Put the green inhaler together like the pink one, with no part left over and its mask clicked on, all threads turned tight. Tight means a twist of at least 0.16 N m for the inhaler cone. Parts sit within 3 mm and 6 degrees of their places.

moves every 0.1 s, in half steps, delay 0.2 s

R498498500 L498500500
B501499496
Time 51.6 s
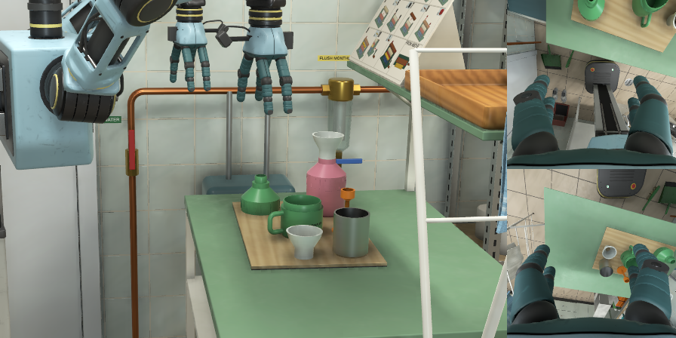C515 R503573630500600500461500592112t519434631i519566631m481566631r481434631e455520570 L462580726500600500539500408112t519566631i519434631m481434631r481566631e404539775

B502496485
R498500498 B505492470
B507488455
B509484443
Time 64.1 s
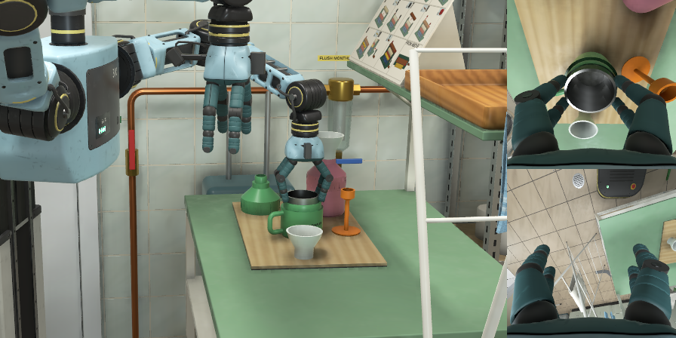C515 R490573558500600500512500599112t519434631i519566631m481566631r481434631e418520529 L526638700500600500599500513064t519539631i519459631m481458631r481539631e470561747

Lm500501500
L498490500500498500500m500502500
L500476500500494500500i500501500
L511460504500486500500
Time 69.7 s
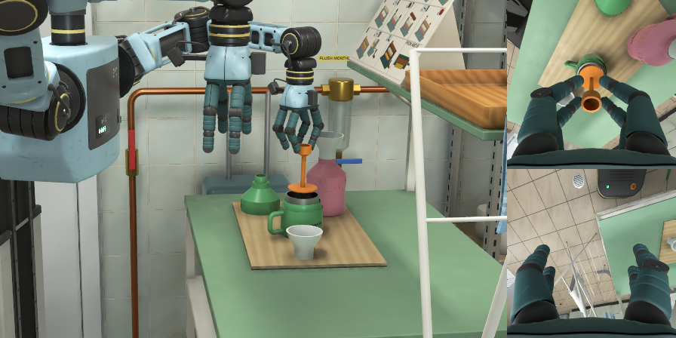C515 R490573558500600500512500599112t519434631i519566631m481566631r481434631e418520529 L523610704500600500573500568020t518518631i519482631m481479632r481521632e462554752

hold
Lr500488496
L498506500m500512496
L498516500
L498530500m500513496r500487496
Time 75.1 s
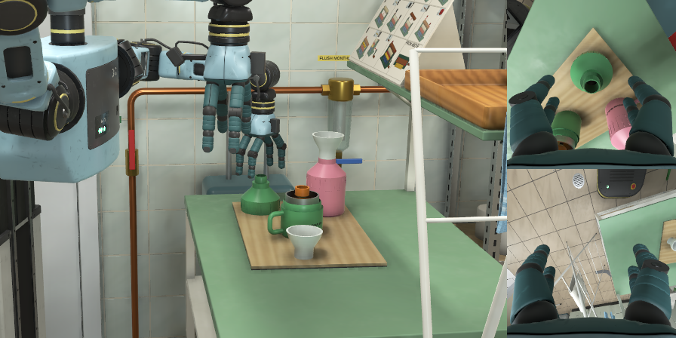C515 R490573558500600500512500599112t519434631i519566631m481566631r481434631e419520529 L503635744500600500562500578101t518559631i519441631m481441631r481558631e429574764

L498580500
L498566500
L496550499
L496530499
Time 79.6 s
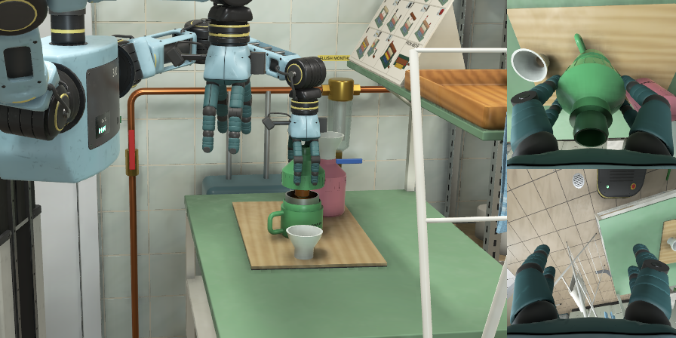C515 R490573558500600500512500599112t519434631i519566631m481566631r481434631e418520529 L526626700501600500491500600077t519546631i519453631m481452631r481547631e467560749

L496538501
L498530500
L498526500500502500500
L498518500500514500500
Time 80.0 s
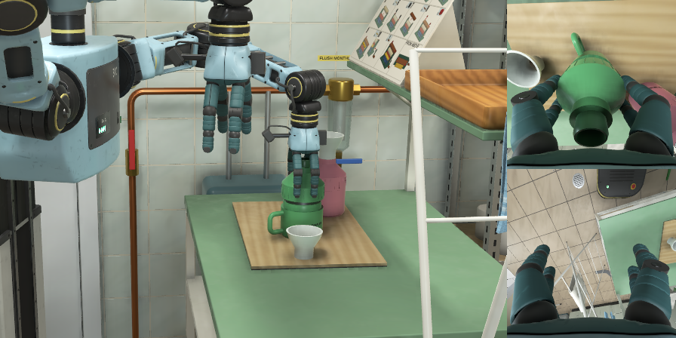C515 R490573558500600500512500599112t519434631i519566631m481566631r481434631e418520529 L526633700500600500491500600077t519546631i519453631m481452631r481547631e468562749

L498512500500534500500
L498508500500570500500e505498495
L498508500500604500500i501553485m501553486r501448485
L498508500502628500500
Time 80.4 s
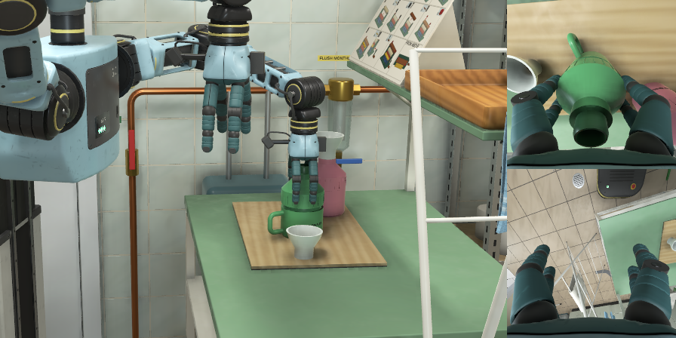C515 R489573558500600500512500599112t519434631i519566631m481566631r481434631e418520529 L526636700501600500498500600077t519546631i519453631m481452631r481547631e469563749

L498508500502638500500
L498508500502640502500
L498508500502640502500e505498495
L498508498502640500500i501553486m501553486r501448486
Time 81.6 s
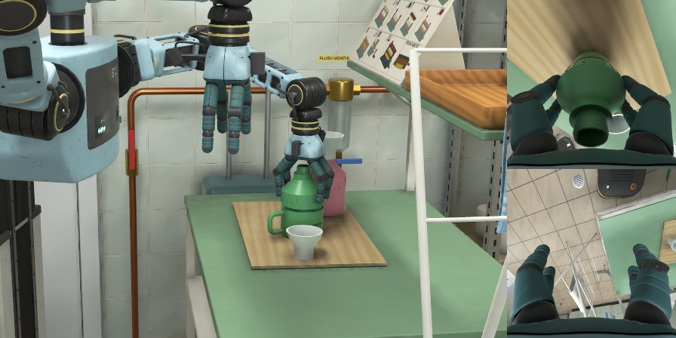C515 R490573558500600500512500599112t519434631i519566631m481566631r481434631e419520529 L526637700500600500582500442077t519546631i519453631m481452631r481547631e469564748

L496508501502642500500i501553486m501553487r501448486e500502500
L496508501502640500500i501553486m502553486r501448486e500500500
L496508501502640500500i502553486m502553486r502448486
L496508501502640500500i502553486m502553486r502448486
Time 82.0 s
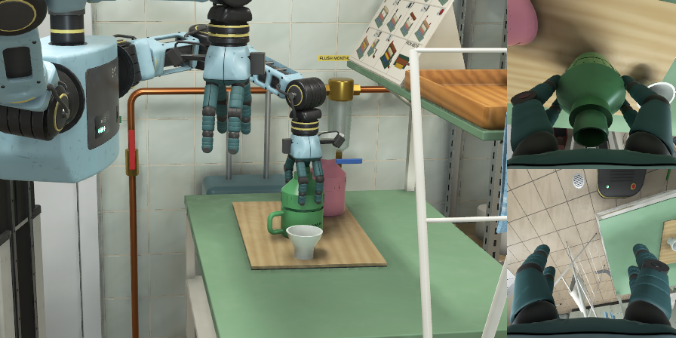C515 R489573558500600500512500599112t519434631i519566631m481566631r481434631e419520529 L526637700501600500516500401077t519546631i519453631m481452631r481547631e469563748

L496508501502642500500i502553486m502553487r502448486
L496508503502642500500i502553486m502553486r502448486
L496508503502642500500i502553486m502553486r502448486
L496508503502640500500i502553486m502553486r502448486e500502500
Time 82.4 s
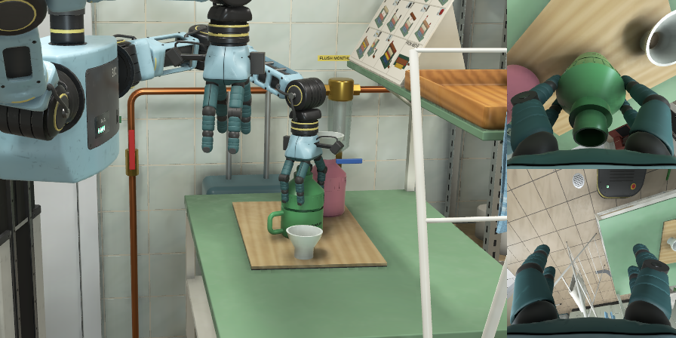C515 R489573558500600500512500599112t519434631i519566631m481566631r481434631e419520529 L526637700501600500441500419077t519546631i519453631m481452631r481547631e469564748

L496508503502636500500i502553486m502553486r502448486e500500500
L496506503500612500500i502553486m502553486r502448486e500500500
L496502503500582500500t499474497i501541492m501541493r501460492
L498502502500548500500t500491500i501514500m501515500r501486500
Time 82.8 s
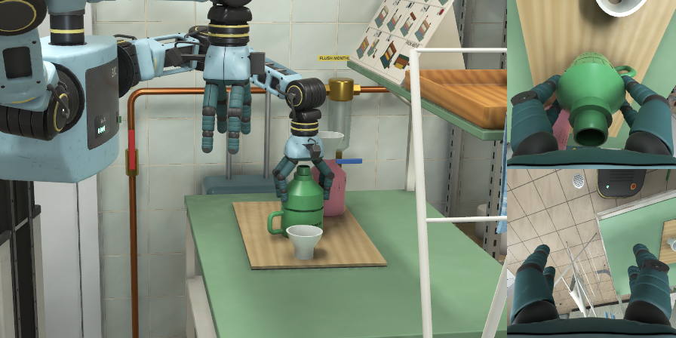C515 R489573558500600500512500599112t519434631i519566631m481566631r481434631e419520529 L526637700500600500401500485077t519546631i519453631m481452631r481547631e469564748

Lt500501500i500499500m500499500r500501500
Lt500503500i500497500m500497500r500503500
Lt500505500i500495500m500495500r500505500
Lt500509500i500492500m500492500r500508500
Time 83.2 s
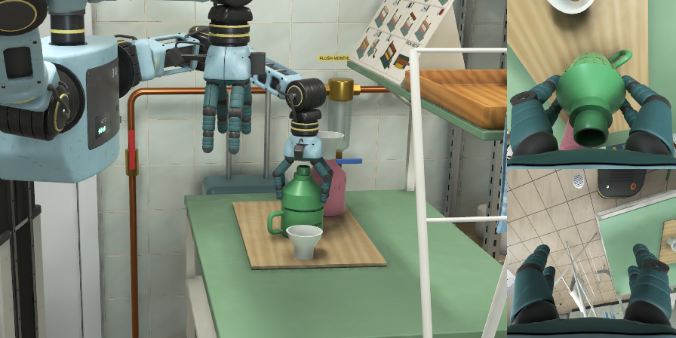C515 R490573558500600500512500599112t519434631i519566631m481566631r481434631e418520529 L526637700500600500402500521079t519547630i519451631m481451631r481548631e469564748

hold
L496498501t500504500i500497500m500498500r500503500
L496498501500498498500m500501500
L498498500500486498500t499499500i500501500
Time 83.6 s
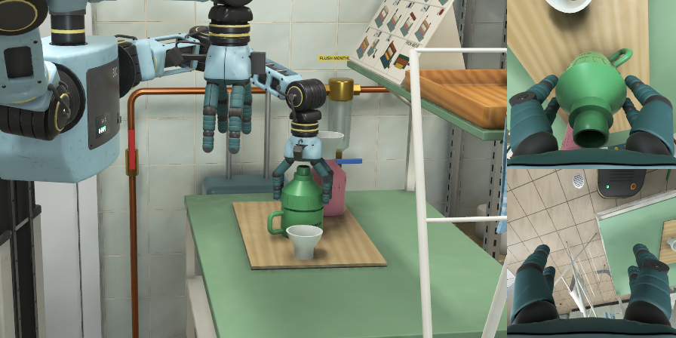C515 R490573558500600500512500599112t519434631i519566631m481566631r481434631e418520529 L526638700500600500402500522094t519555631i519445631m481444631r481555631e469564748

L498498500500466500500i500501500
L498498500500430500500
L498498500500396500500e505496495
L498500500500374500500
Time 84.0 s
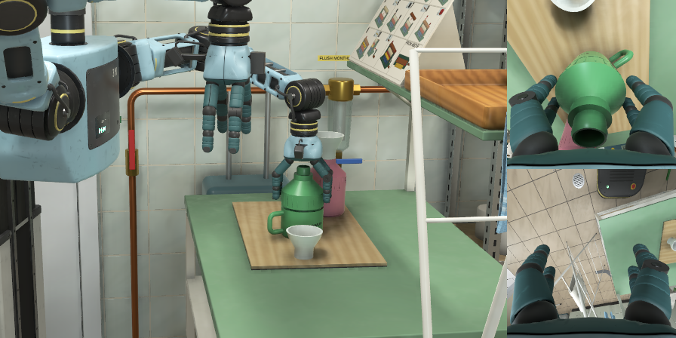C515 R490573558500600500512500599112t519434631i519566631m481566631r481434631e418520529 L526637700501600500401501515095t518556631i519444631m481445631r481555631e469564749

L498498500498364498500
L498498500498360498500
L498498500500360498500
L498500500500360500500e502494498
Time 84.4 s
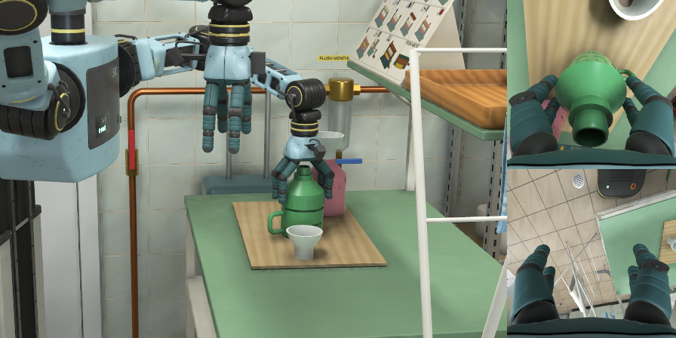C515 R490573558500600500512500599112t519434631i519566631m481566631r481434631e418520529 L526637700500600500411500454094t518555631i519445631m481445631r481555631e469564748

L498500500500360500500
L498498498498358500500
L498498498498358500500
L498498500500358500500
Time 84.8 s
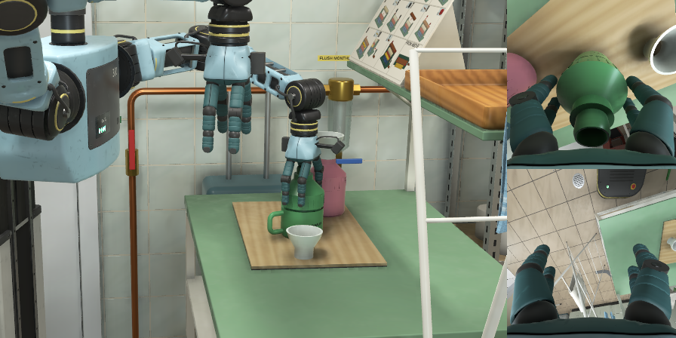C515 R490573558500600500512500599112t519434631i519566631m481566631r481434631e418520529 L526637700500600500471500404094t518555631i519445631m481445631r481555631e469564748

L498500500500360500500e505496495
L498500500500360500500
L498498500500360498500
L498498500500360500500
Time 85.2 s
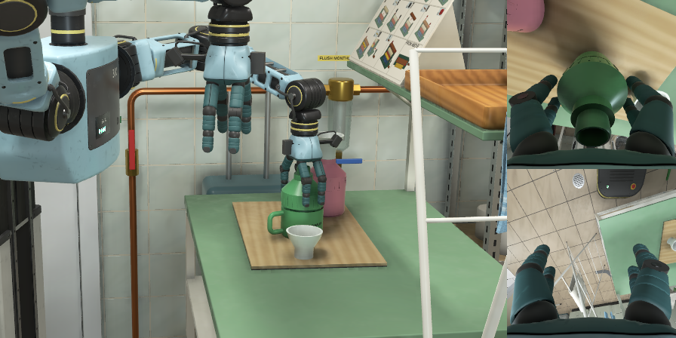C515 R490573558500600500512500599112t519434631i519566631m481566631r481434631e418521529 L526637700500600500548500412094t518555631i519445631m481445631r481555631e469564748

L498498500500360500500
L498500500498360500500e500498500
L498500500500364498500
L498498500500388498500
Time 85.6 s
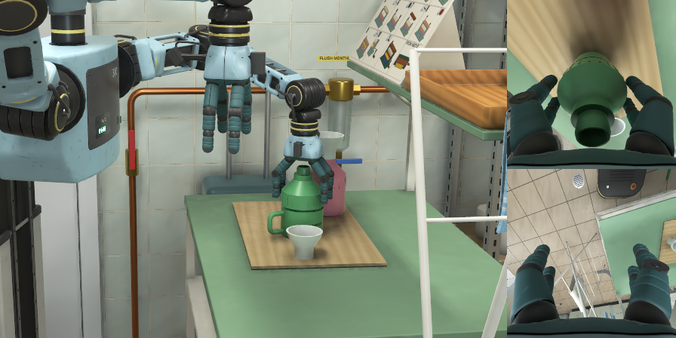C515 R490573558500600500512500599112t519434631i519566631m481566631r481434631e418520529 L526637700500600500596500473094t518555631i519445631m481445631r481555631e469564748

L498498498500418500500
L498500498500452500500
L498500500
hold
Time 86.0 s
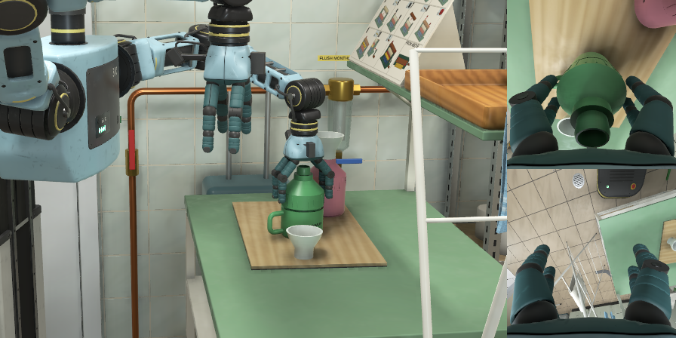C515 R490573558500600500512500599112t519434631i519566631m481566631r481434631e418520529 L526637700501600500592499538094t518555631i519445631m481445631r481555631e469563748

L498498500
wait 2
Lt500494501i500505500m500505500r500495500
hold
Lt500494500i500505500r500495500
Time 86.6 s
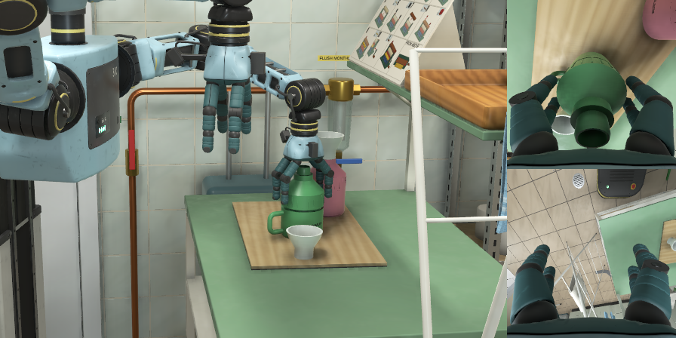C515 R490573558500600500512500599112t519434631i519566631m481566631r481434631e418520529 L526637700501600500588499547094t518555631i519445631m481445631r481555631e469564748

Lt500496500i500505500m500505500r500495500
Lt500501500i500505500m500505500r500495500
Li500505500m500500499r500495500
Lt500493501i500510501m500510501r500490501
Lt500478499i500530498m500531498r500469498
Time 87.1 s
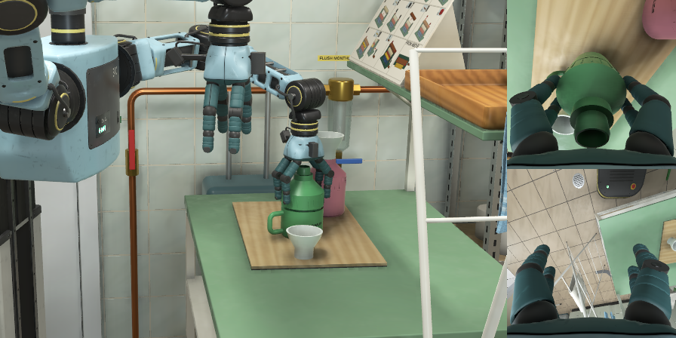C515 R490573558500600500512500599112t519434631i519566631m481566631r481434631e418520529 L526637700501600500588499547084t518551631i519451631m481450631r481550631e469564748

Lt500465495i500548490m500549491r500451490
Lt500463494i500553486m500553487r500446486
L498500500500508500500t500465494i500553485m500553486
L496504501500522500500i500554485
L496506501500552500500
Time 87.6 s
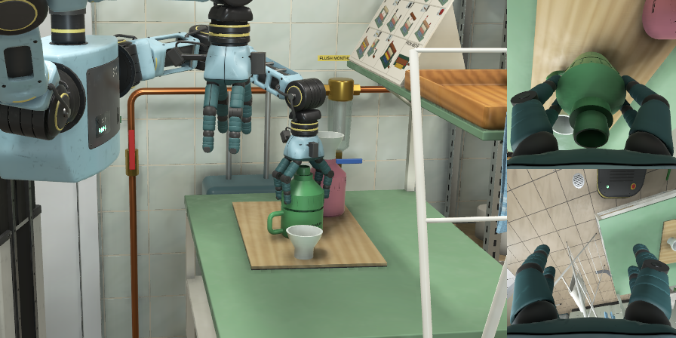C515 R490573558500600500512500599112t519434631i519566631m481566631r481434631e418520529 L526637700501600500588499547077t519546631i519452631m481452631r481547631e469564748

L496506501500588500500
L498508500502618500500e505498495
L498508500502634500500
L496506501502640500500
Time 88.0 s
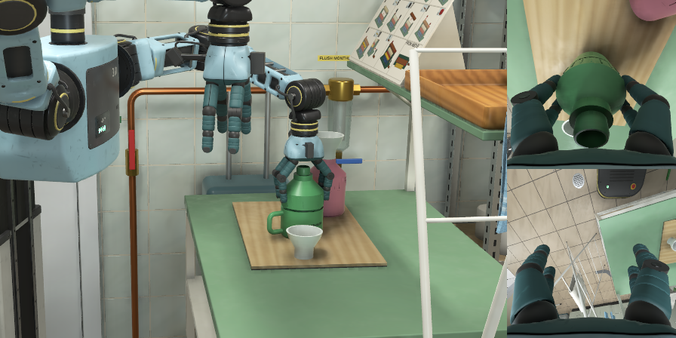C515 R490573558500600500512500599112t519434631i519566631m481566631r481434631e418520529 L526637700501600500599499517077t519546631i519453631m481452631r481547631e469564748

L496506501502642500500
L496506501502642500500
L496508503502642500500e502498498
L496508503502642500500
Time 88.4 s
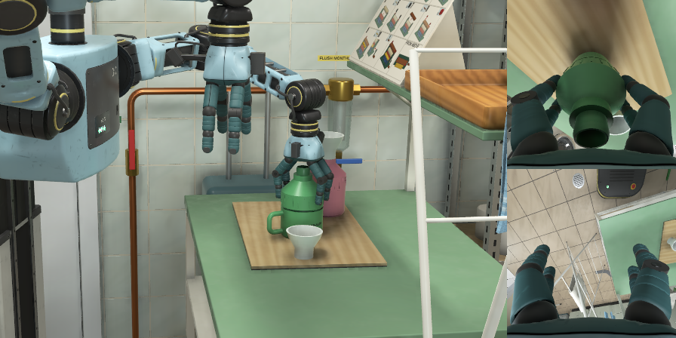C515 R490573558500600500512500599112t519434631i519566631m481566631r481434631e419520529 L526638700501600500582499443077t519546631i519453631m481452631r481547631e469564748

L496506503502642500500
L496506503502640502500
L496508503502640502500
L496508503502642500500
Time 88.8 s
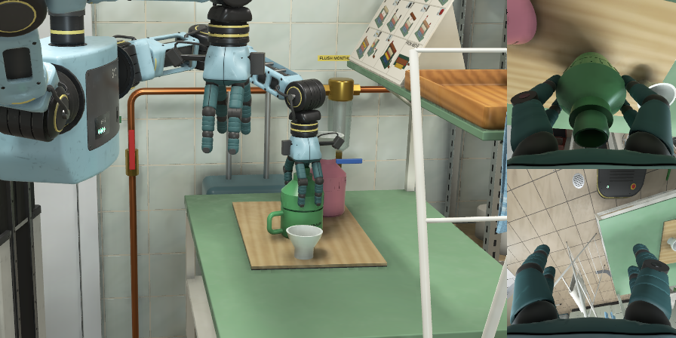C515 R489573558500600500512500599112t519434631i519566631m481566631r481434631e418521529 L526638700501600500517500401077t519546631i519453631m481452631r481547631e469564748

L496508503502642500500e500500500
L496506503502642500500e500498500
L498506502502642500500
L498508502502642500500
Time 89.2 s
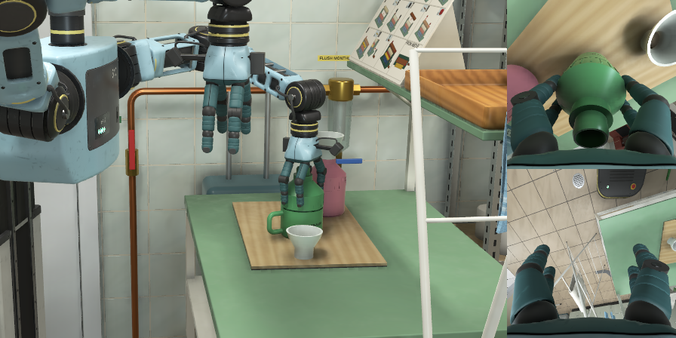C515 R489573558500600500512500599112t519434631i519566631m481566631r481434631e418521529 L526638700500600499441500419077t519546631i519452631m481452631r481547631e469564748

L498508502502642500500
L499504504502626498500
L499502504502598498500i501553485m501553486r501448486e500498500
L498500502500564498500t499482499i501529498m501529498r501472498
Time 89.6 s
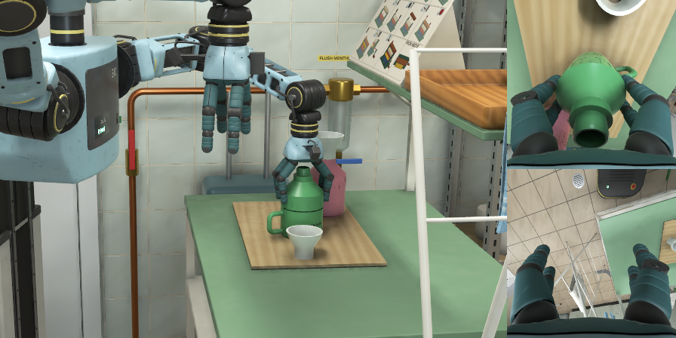C515 R489573558500600500512500599112t519434631i519566631m481566631r481434631e419521529 L526638700500600500401500485077t519546631i519452631m481452631r481547631e469564748

Lt500499500i500499500m500499500r500499500
L498500502500514498500t500502500i500498500m500498500r500502500
Lt500504500i500496500m500496500r500504500
Lt500508500i500494500m500494500r500507500
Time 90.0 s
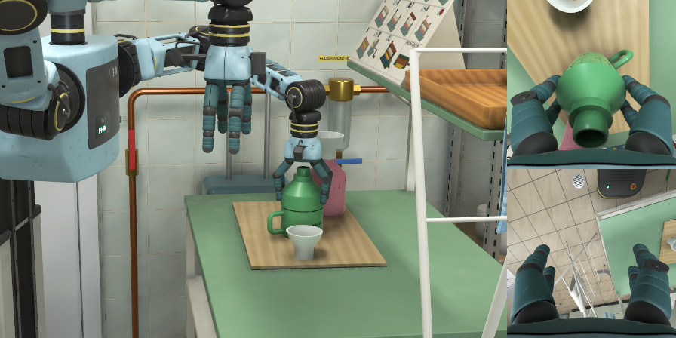C515 R490573558500600500512500599112t519434631i519566631m481566631r481434631e419520529 L526638700500600500402500521080t519547631i519451631m481450631r481548631e469564748

Lt499508500i500493500m500493500r500507500
L498498500500500500500i500496500m500497500r500504500
Lt499501500i500499500
Lt500499500m500501500
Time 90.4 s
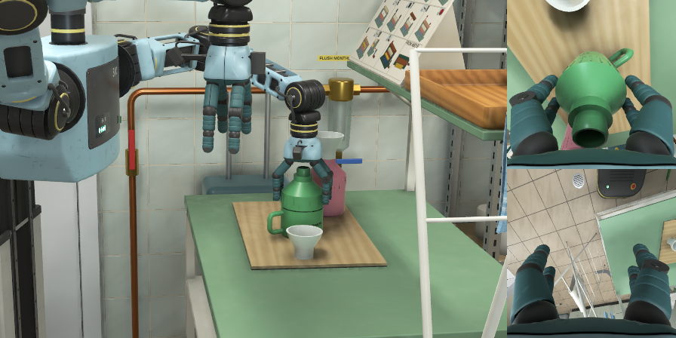C515 R490573558500600500512500599112t519434631i519566631m481566631r481434631e418520529 L526638700501600500402501522094t519555631i519445631m481444631r481554631e469564749

Lm500501500
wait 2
L498500498500486500500
L498500498500464500500
L500500498500428500500
L498498498500396500500
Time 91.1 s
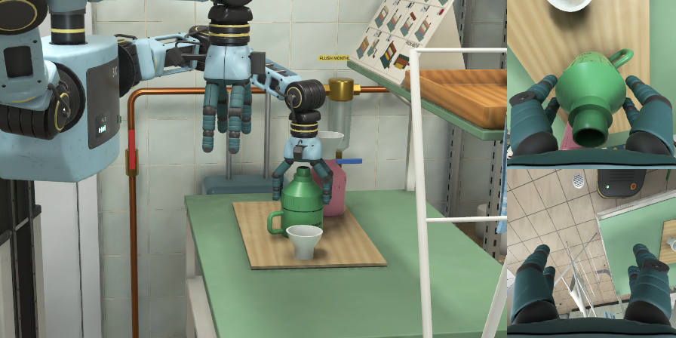C515 R490573558500600500512500599112t519434631i519566631m481566631r481434631e418520529 L526638700500600500402500518094t519555631i519445631m481445631r481555631e469564748

L498498500500372500500e502494498
L498498500500362498500
L498498500500360498500
L498498500498358498500
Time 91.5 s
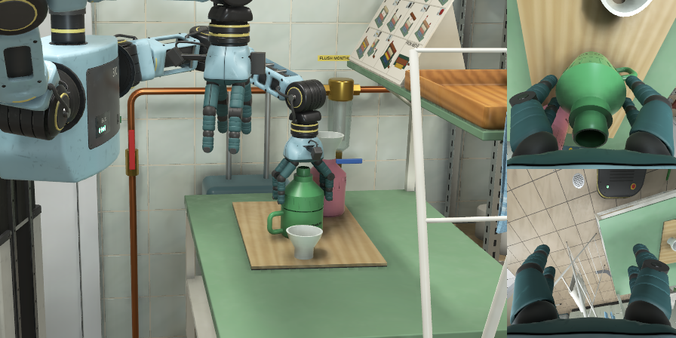C515 R490573558500600500512500599112t519434631i519566631m481566631r481434631e418520529 L526638700500600500407500462094t519555631i519445631m481445631r481555631e469564748

L498500500498358500500
L498500500498358500500
L498498500500358500500e505496495
L498498498500358500500
